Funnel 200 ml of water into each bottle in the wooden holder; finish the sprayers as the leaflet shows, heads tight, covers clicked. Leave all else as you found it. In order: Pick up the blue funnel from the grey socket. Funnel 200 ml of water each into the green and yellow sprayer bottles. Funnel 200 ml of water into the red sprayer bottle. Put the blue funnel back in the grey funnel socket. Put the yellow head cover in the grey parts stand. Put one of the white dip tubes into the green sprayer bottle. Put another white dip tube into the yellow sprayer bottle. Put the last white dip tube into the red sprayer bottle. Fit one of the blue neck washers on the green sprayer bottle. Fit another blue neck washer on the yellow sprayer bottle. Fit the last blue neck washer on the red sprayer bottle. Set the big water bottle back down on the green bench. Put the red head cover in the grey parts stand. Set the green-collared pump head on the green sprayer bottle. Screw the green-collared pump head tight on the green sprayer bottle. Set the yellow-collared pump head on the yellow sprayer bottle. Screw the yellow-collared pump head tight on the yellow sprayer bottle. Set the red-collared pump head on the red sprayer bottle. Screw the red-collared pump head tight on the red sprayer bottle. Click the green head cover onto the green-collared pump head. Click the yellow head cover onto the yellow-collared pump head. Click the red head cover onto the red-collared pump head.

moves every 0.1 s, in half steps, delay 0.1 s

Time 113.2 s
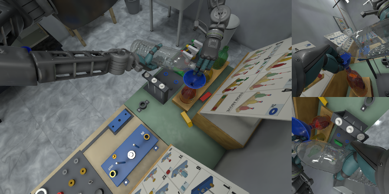C565 R508621358574499567505600496074t513504624i521593625m504593625r488596622e407544291 L547626334477585453523551583000t516460624i525450626m507445625r489456556e555574461

hold
hold
hold
hold
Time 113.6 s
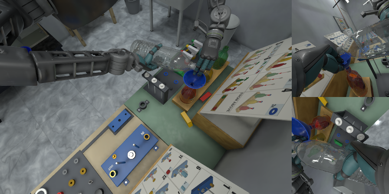C565 R508621358574499567505600496074t513504624i521593625m504593625r488596622e407544291 L547626334477585453523551583000t516460624i525450626m507445625r489456556e555574461

hold
hold
hold
hold
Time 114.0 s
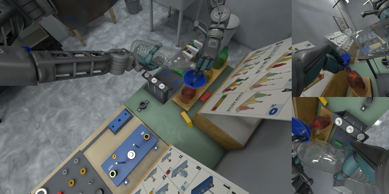C565 R508621358574499567505600496074t513504624i521593625m504593625r488596622e407544291 L547626334477585453523551583000t516460624i525450626m507445625r489456556e555574461

hold
hold
hold
hold
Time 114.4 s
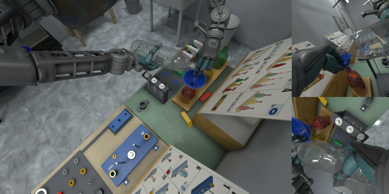C565 R508621358574499567505600496074t513504624i521593625m504593625r488596622e407544291 L547626334477585453523551583000t516460624i525450626m507445625r489456556e555574461

hold
hold
hold
hold
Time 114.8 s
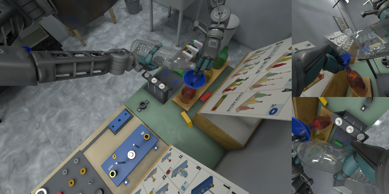C565 R508621358574499567505600496074t513504624i521593625m504593625r488596622e407544291 L547626334477585453523551583000t516460624i525450626m507445625r489456556e555574461

hold
hold
hold
hold
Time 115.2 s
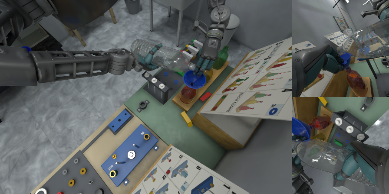C565 R508621358574499567505600496074t513504624i521593625m504593625r488596622e407544291 L547626334477585453523551583000t516460624i525450626m507445625r489456556e555574461

hold
hold
hold
hold
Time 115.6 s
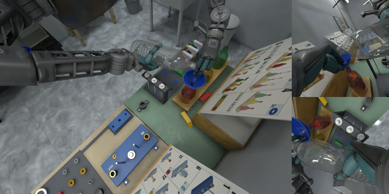C565 R508621358574499567505600496074t513504624i521593625m504593625r488596622e407544291 L547626334477585453523551583000t516460624i525450626m507445625r489456556e555574461

hold
hold
hold
hold
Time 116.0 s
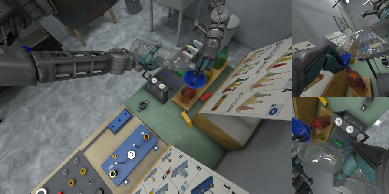C565 R508621358574499567505600496074t513504624i521593625m504593625r488596622e407544291 L547626334477585453523551583000t516460624i525450626m507445625r489456556e555574461

hold
hold
hold
hold
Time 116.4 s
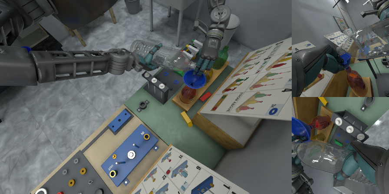C565 R508621358574499567505600496074t513504624i521593625m504593625r488596622e407544291 L547626334477585453523551583000t516460624i525450626m507445625r489456556e555574461

hold
hold
hold
hold
